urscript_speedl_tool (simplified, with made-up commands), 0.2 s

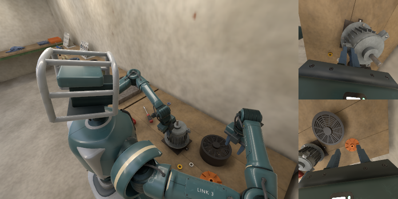R 347 616 372, 0 100 1, 51 1 -86, 50. L 60 697 550, 16 98 13, 73 -20 65, 10. Base. Camera 869, -6 61 79, 100 10 0

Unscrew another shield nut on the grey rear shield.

right: speedl(in_tool([0.000, 0.000, 0.000, 0.00, 0.00, 0.00]), a=5)
right: rq_move(140)
left: speedl(in_tool([0.000, -0.001, 0.003, -0.01, -0.03, -2.25]), a=5)
left: rq_move(236)
set_base([0.000, 0.000, 0.00])
